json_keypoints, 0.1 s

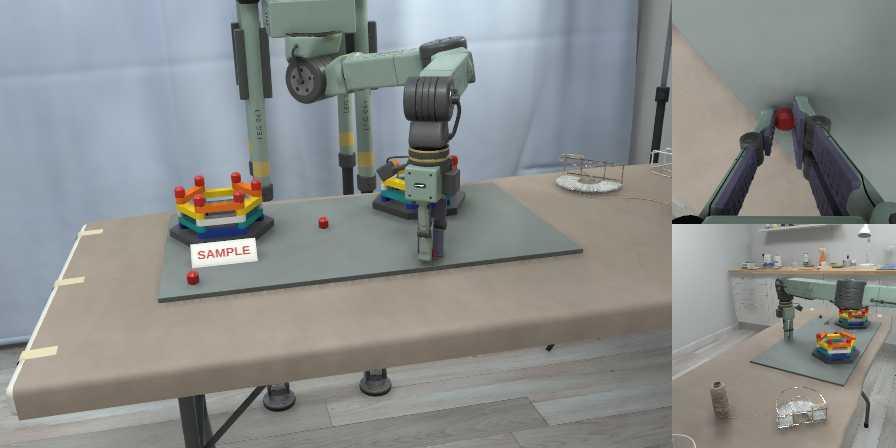R 841 78 30, 0 0 -100, -81 59 0, 16. Base. Camera 1828 -242 470, -92 16 -36, 18 98 -4
{"arm": {"points": [841.2, 78.1, 150.3, 855.9, 67.2, 30.3, 826.5, 88.7, 30.3]}, "base": [0.0, 0.0, 0.000]}

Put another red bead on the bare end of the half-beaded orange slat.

{"arm": {"points": [829.7, 79.4, 174.5, 837.9, 73.5, 54.5, 821.7, 85.3, 54.5]}, "base": [-0.2, -0.1, 0.000]}
